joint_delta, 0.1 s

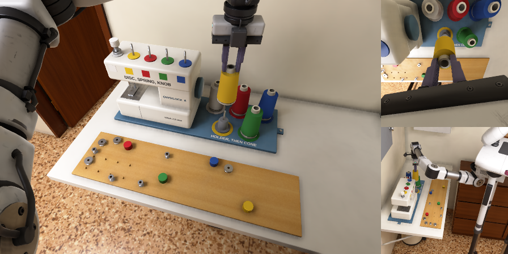R joints -44 106 89 90 -106 -91 -77, 786 -17 262, 0 0 -100, 51 -86 0, 24. Torso joints 656. Base. Camera 324 -201 588, 54 37 -76, 55 -83 -1

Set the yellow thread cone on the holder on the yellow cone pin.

R504466545514536547492495 B500500500
